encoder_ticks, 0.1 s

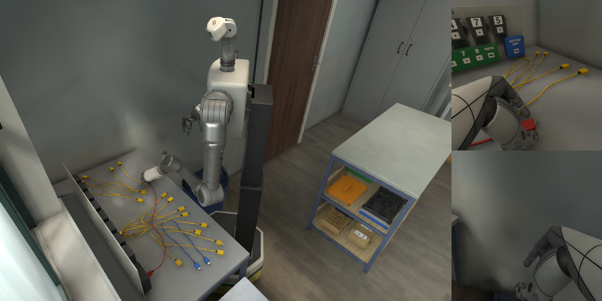R joints -15 51 -50 135 -20 -89 114, 331 -321 127, 13 11 -98, 64 -77 0, 17, tips 15 27 134, 17 74 135, 7 47 80, -11 43 71. L joints -2 13 -53 92 -37 -58 115, 476 39 17, 29 -40 -87, -81 -58 -1, 14, tips 15 -29 134, 17 -73 136, 7 -47 80, -11 -43 72. Torso joints 916. Base. Camera -40 1172 1146, 5 -79 -61, -99 -10 4
1874,2627,1484,3579,1816,1039,3350,17,15,27,134,17,74,135,7,47,80,-11,43,71,2031,2195,1444,3093,1621,1387,3352,14,15,-29,134,17,-73,136,7,-47,80,-11,-43,72,916,0,0,2048

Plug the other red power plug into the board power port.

1875,2627,1484,3578,1817,1039,3350,17,15,27,134,16,74,135,7,47,80,-11,43,71,2032,2194,1445,3087,1622,1390,3355,15,16,-29,134,16,-73,136,6,-47,80,-11,-43,71,916,0,0,2048
